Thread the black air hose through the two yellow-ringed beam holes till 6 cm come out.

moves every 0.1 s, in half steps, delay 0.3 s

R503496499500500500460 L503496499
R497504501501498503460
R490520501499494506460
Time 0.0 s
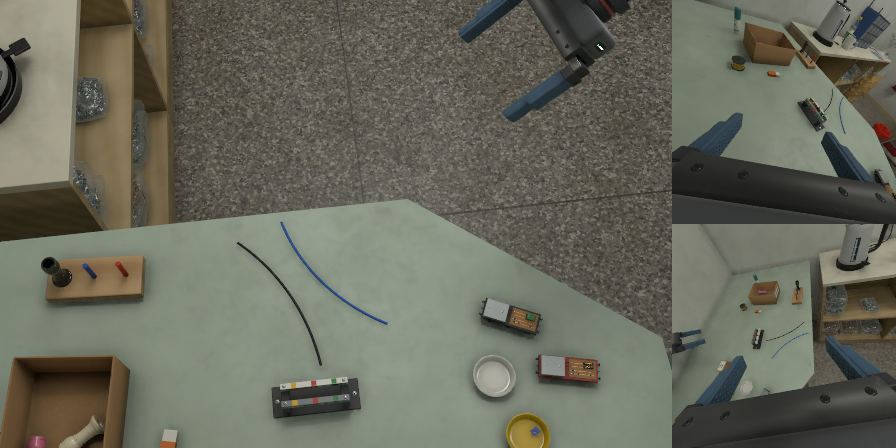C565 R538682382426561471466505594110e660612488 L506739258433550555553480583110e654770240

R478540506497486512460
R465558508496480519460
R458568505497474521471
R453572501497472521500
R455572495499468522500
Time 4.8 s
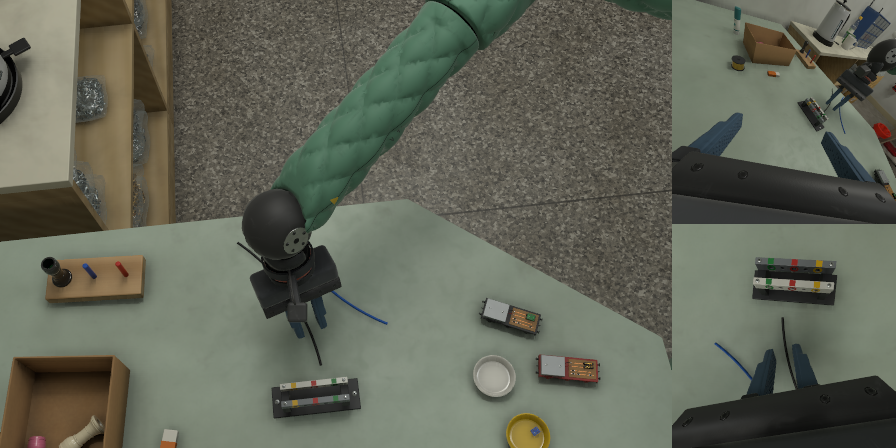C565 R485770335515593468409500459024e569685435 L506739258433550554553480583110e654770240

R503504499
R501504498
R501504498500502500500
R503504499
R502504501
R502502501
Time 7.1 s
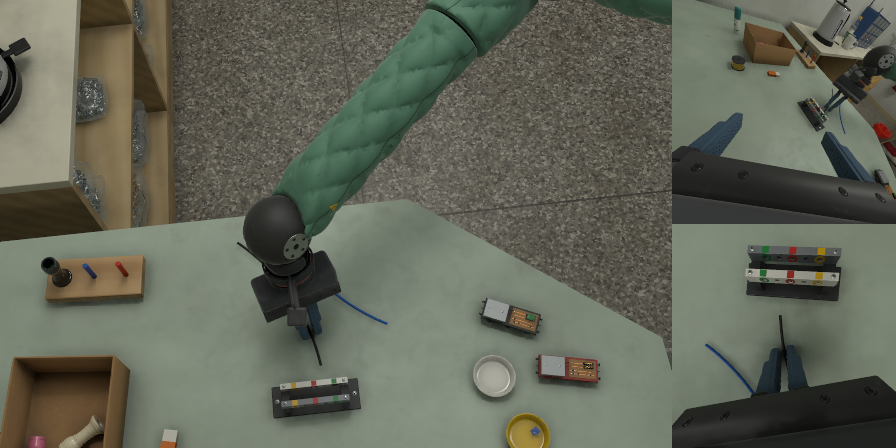C565 R485774335515593467409500459002e569687434 L506739258433550554553480583110e654770240

R503486499
R503474499500502500500
R499458497498508499500
R495452493497514501500
R483462486497518501500
R473480480498518499500
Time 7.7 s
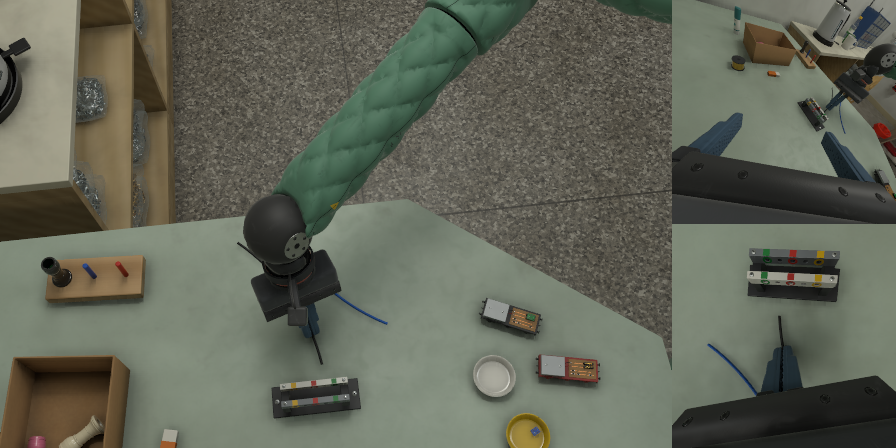C565 R485773335514594468408500460001e569686434 L506739258433550554553480583110e654770240

R473494480498516499500
R478498483498512499500
R488498493
R498496496499502502500
hold
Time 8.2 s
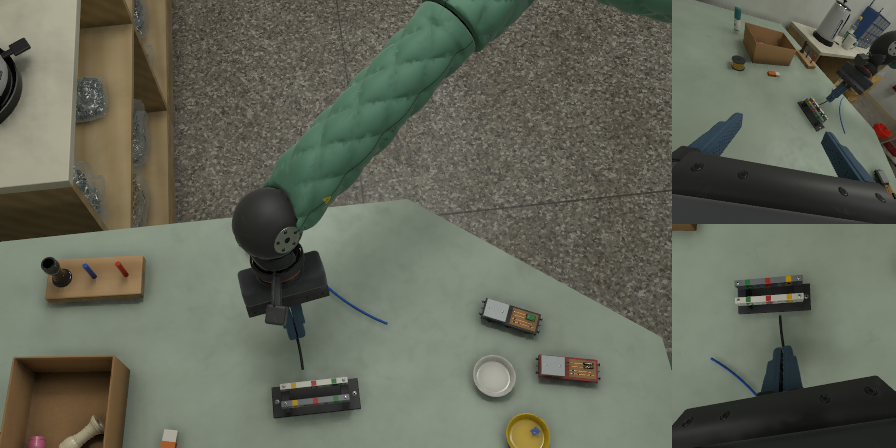C565 R479766331510593464403500474001e568685432 L506739257433550555553480583110e654770240

R503496499
hold
hold
hold
hold
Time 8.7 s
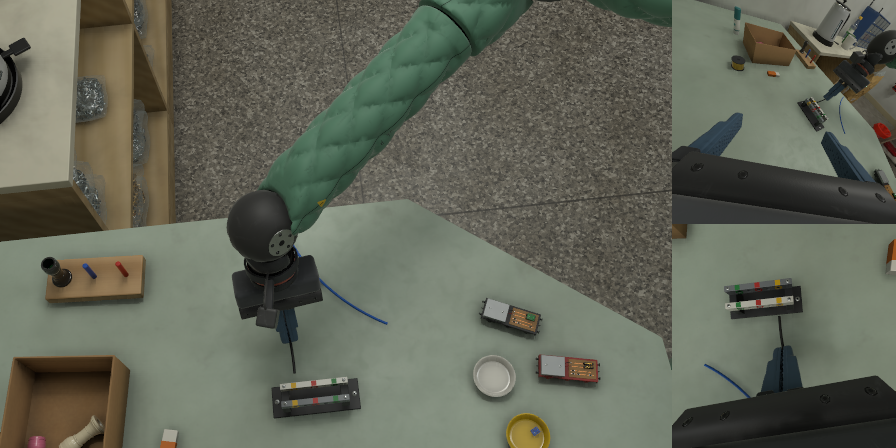C565 R478766331509593463403499476001e567685432 L506739258433550554553480583110e654770240

R503490495
R502486489
R502488485
R504494486
R503496488
R504496489
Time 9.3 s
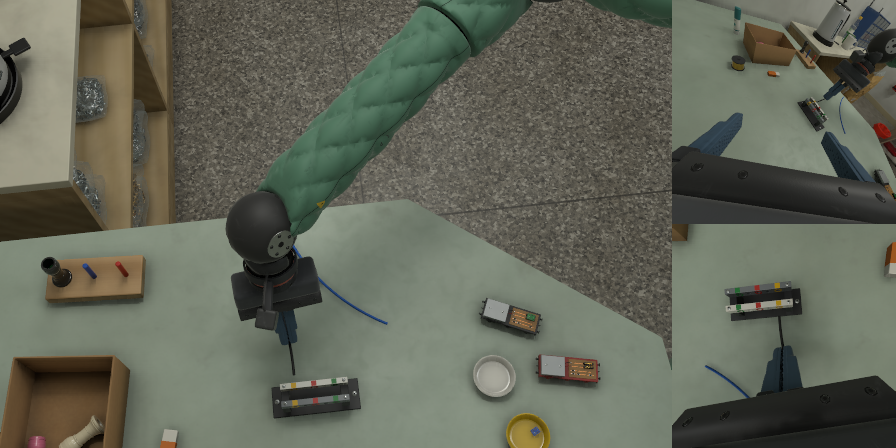C565 R478765330509593463403499476001e567685431 L506739258433550554553480583110e654770240

R504496489498500499500
R505498487496502500500
R505500484491502499500
R505502484489502498500
R505500484491502499500
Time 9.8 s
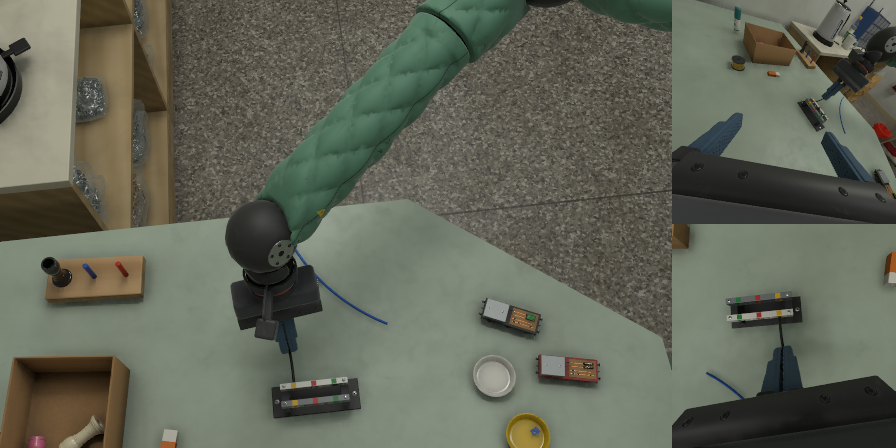C565 R478765327509592463403500476001e566685430 L506739258433550554553480583110e654770240

R505498484493500500500
R505496484
R505496484
R505496484500502500500
R505496484500504500500
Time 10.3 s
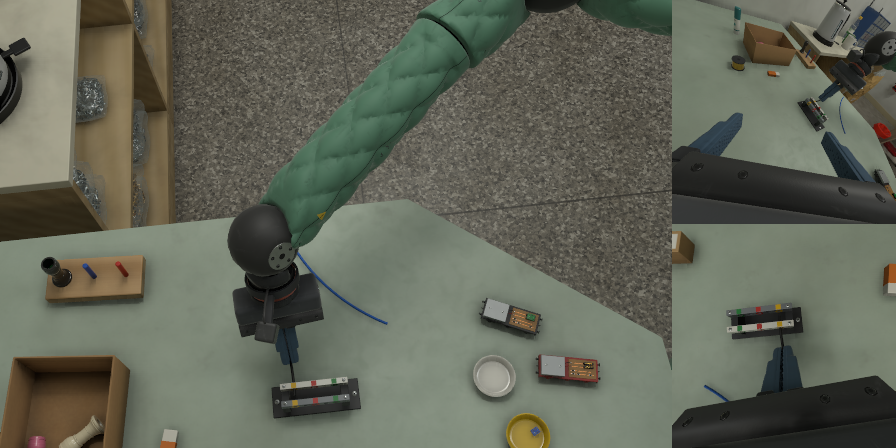C565 R478766323509589456403499477001e567688429 L506739258433550554553480583110e654770240

R506496485500504500500
R506496485500504500500
R506496490
hold
R504496498
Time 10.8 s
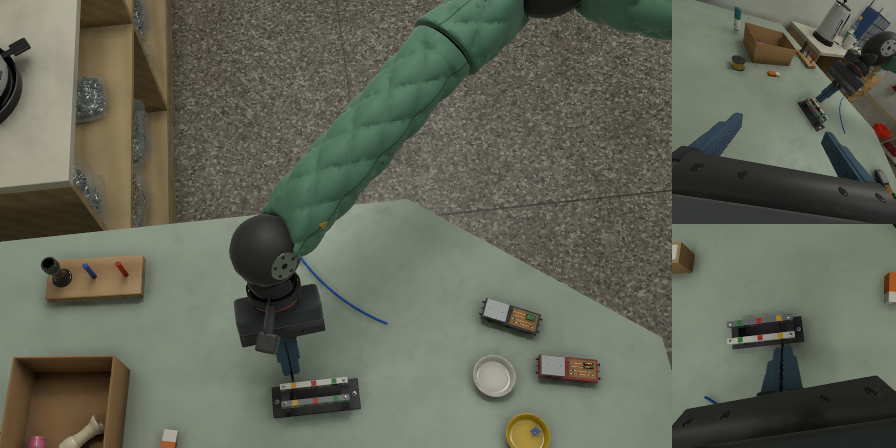C565 R479766319508589455402499479001e566688428 L506739257433550554553480583110e654770240

hold
hold
hold
R503496499500500500523
hold
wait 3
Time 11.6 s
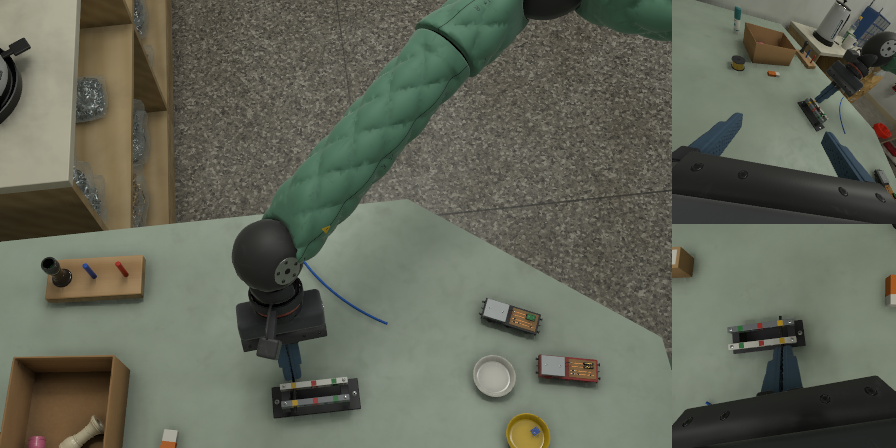C565 R479766318508589455402499480001e566688427 L506739258433550554553480583110e654770240

hold
R501498505502498501500
R499506518506496501500
R493514535508490502500e491502483
R489520551512484503500
R486520556514482504500
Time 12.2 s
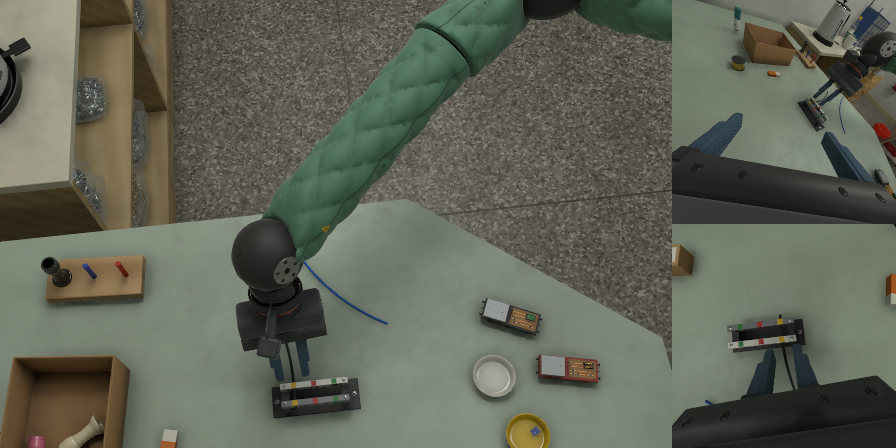C565 R479767318508589456402499479024e566688427 L506739258433550554553480583110e654770240

R489516547512486503500
R493510533509490501500
R498502515
R502498504502498501500
hold
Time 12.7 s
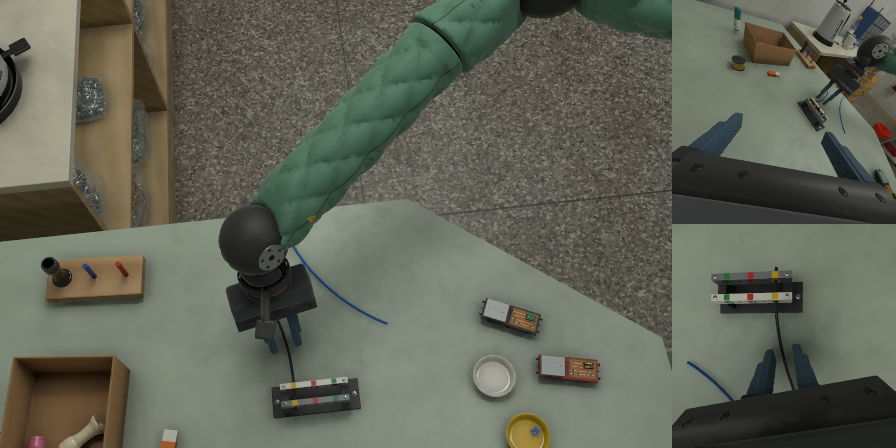C565 R476772331511593466406500467024e565687427 L506739258433550554553480583110e654770240

hold
hold
R502496501500500500476
hold
R503496499
hold
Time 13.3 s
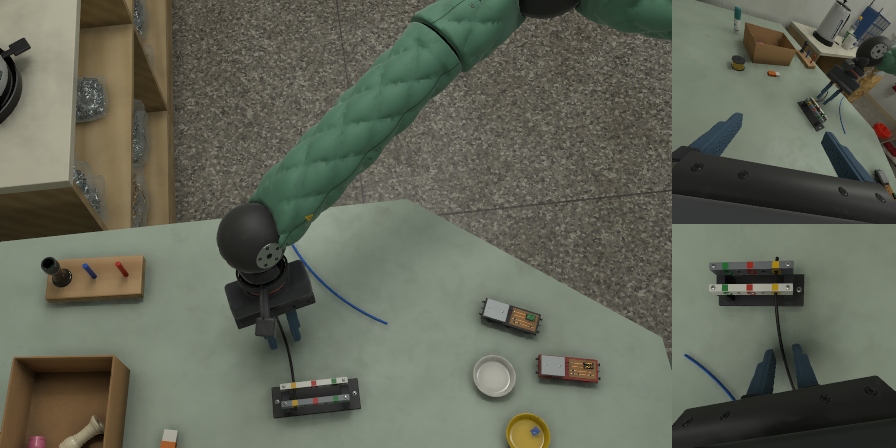C565 R476773332512594467406500466024e565687427 L506739258433550554553480583110e654770240

R504494493502502501500
R507490483503506502500
R512488472506508501500
R516486465506510501500
R515484462506510501500
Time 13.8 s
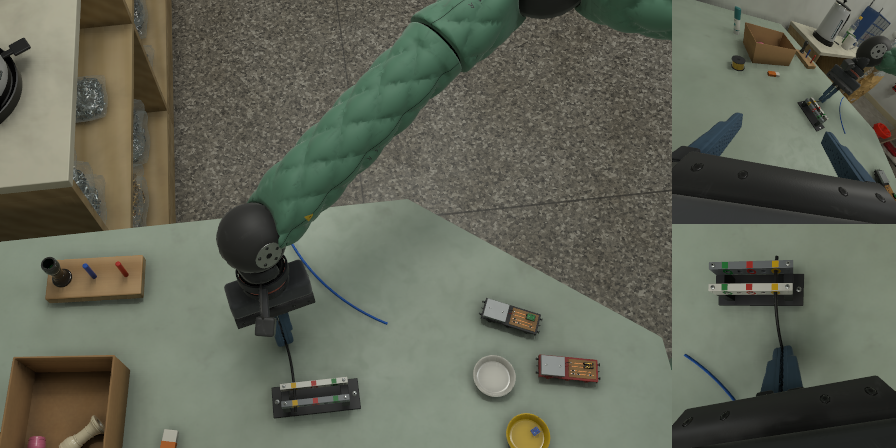C565 R476773332512594468406500466002e565687427 L506739258433550554553480583110e654770240

R512482463505512503500
R510484462505512503500
R510486467506510501500
R508490474504506500500
R506494485502504501500
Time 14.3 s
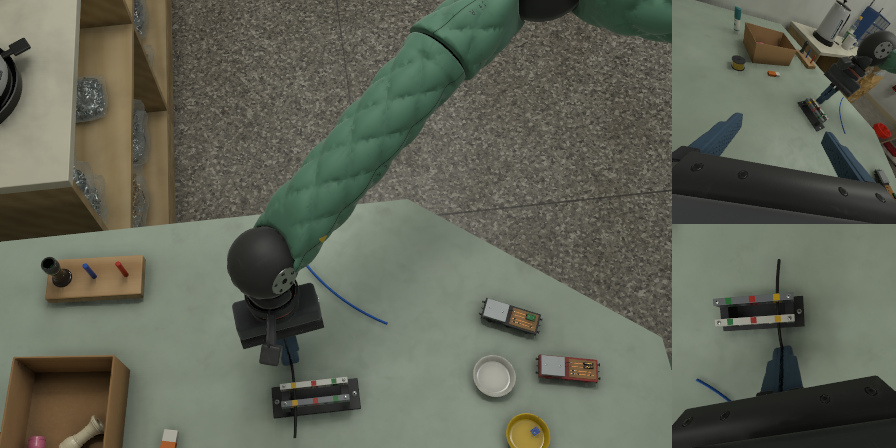C565 R478770323508596472403500475002e563686424 L506739257433550554553480583110e654770240

hold
R503494499
hold
hold
hold
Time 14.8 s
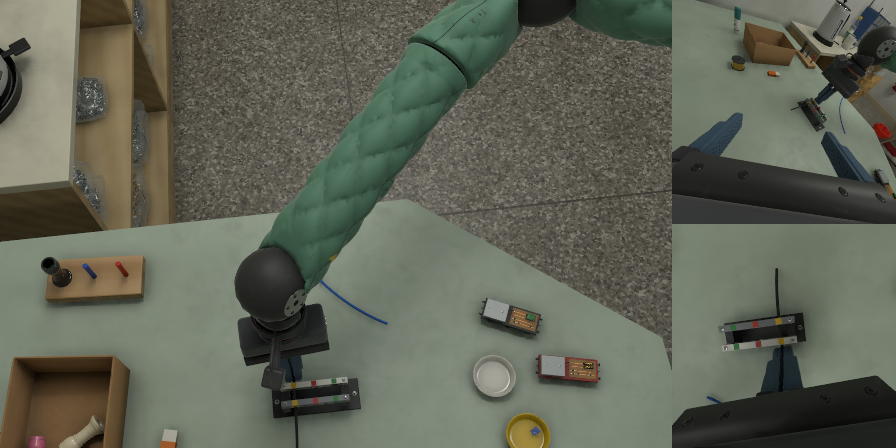C565 R479769318505596474402500480002e562685422 L506739258433550555553480583110e654770240

R503496499
R503496499502500501522
hold
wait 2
R502492501
R501482505498500499500
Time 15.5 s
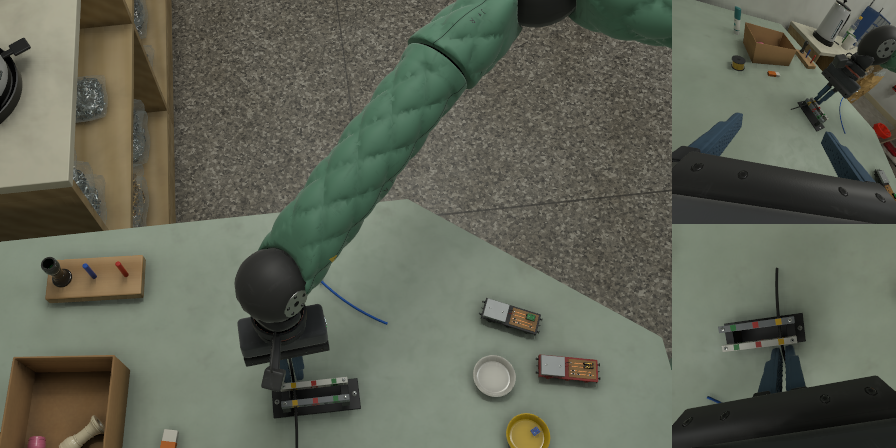C565 R479769318505597475402500480024e562685422 L506739258433550554553480583110e654770240

R501466510
R500448516496500500500
R498432520494500499536e501480510
R498420524494500499500
R498416524494500499500
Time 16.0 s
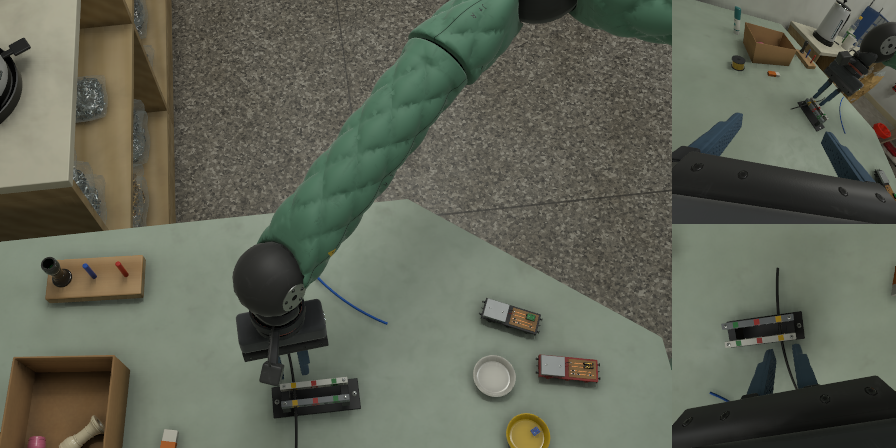C565 R479764319505596474402500480024e563683425 L506739258433550555553480583110e654770240

R498422524494500499500
R497434521494500499500
R500452512
R500468507498500499500
R502484504
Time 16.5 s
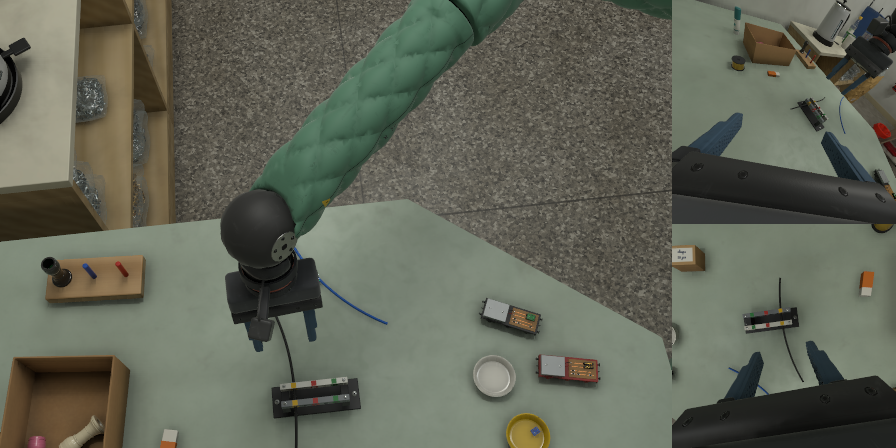C565 R478745326506595468402500480060e566676432 L506739258433550554553480583110e654770240

R503492502
hold
hold
hold
hold
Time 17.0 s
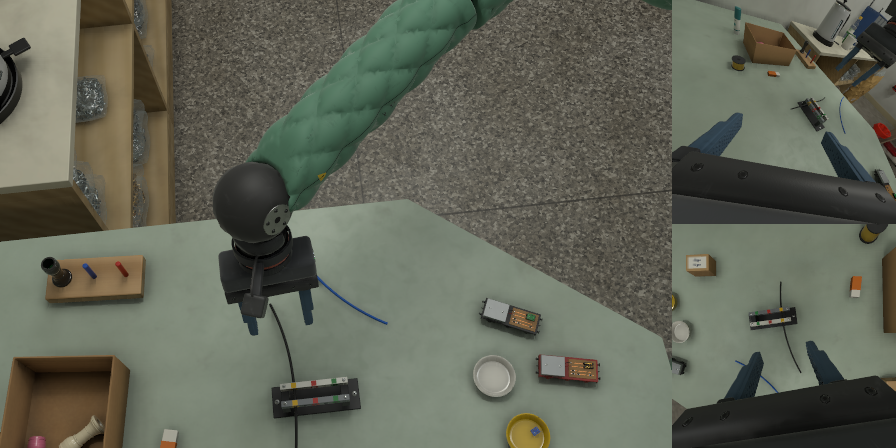C565 R477740328507594467402500480060e566675433 L506739257433550554553480583110e654770240

hold
hold
hold
hold
hold
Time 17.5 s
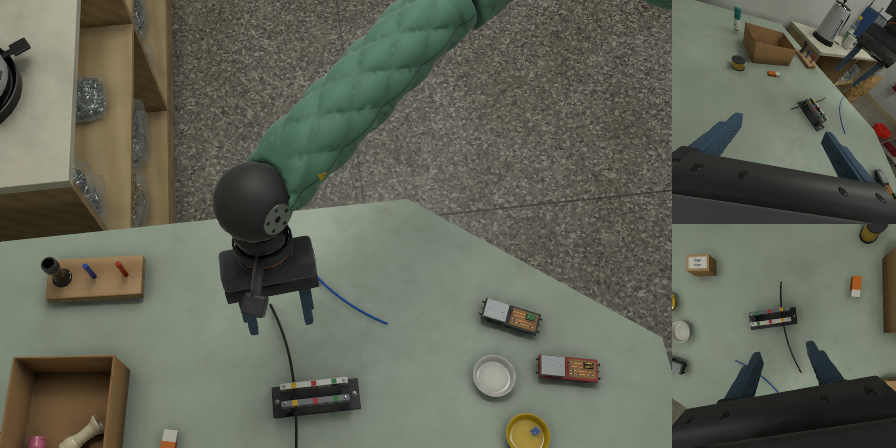C565 R477740328507594467402500480060e566675433 L506739258433550555553480583110e654770240

hold
hold
hold
hold
hold
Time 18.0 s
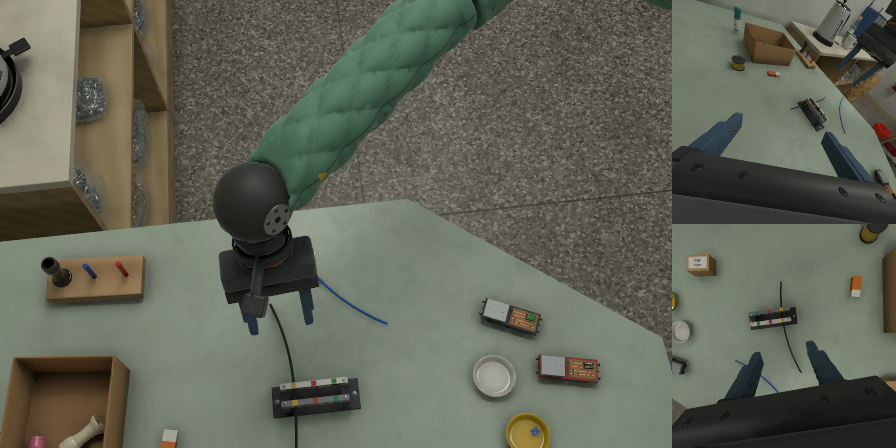C565 R477740328507594467402500480060e566675433 L506739258433550554553480583110e654770240

done
